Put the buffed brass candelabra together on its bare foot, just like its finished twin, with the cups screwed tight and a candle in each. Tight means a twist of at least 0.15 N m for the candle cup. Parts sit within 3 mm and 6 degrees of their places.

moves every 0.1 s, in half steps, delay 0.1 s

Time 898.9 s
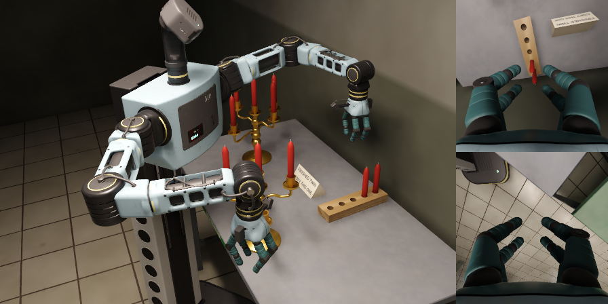C530 R503692458500600500583500444028t519478631i519522631m481522631r481478631e426643458 L601695605498600500471500596033t519525631i519475631m481475631r481525631e551636661

L612586546500416496500
L600596541502418495500
L585604533502422495500e530542426
L559596525502442495500e523538437
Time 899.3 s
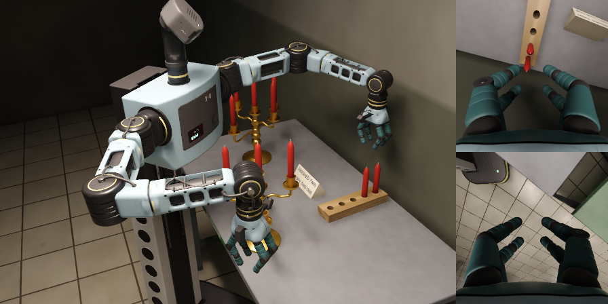C530 R503692458500600500583500444028t519478631i519522631m481522631r481478631e426643458 L619708612498600500433499574033t519525631i519475631m481475631r481525631e556641651

L535578515500462496500
L516550507
hold
hold
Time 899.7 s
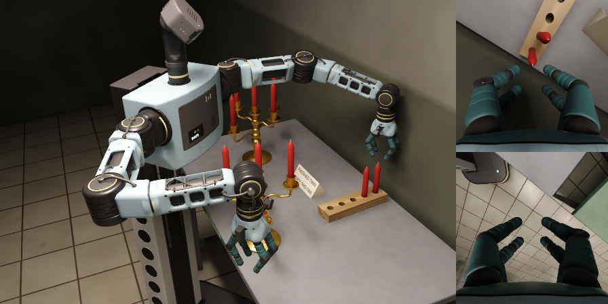C530 R503692458499600500583500444028t519478631i519522631m481522631r481478631e426643458 L625720615499600500419499559033t519525631i519475631m481475631r481525631e557645646

L498502501
hold
hold
hold
hold
